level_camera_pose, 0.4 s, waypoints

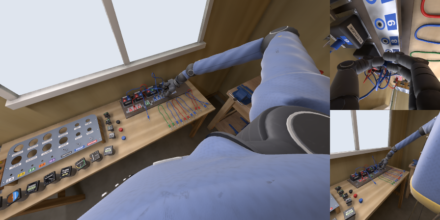R -22 783 704, -61 79 10, 17 25 -95, 0, tips 0 -14 158, 15 4 157, -15 14 161. Base. Head -24 57. Camera 863, 0 84 55, 100 0 0
R494696426439579510517525405000t500500500i500500500m500500500 B500500500 E500500

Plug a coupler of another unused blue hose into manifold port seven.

R495696426439579511517526405000t500514491i500495497m500485492 E501500
